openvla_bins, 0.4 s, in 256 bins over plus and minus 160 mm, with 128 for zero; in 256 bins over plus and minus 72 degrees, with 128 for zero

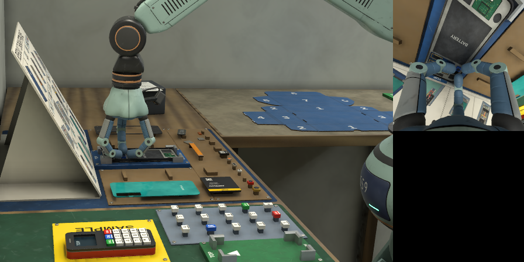R -151 53 1363, -6 96 27, 24 28 -93, 13, tips 0 -15 132, 12 7 132, -13 7 132. Base. Camera 435, 6 -96 -26

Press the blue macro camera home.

136 109 130 131 130 124 133 128 109 139 145 138 139 111 138 139 128 128 128
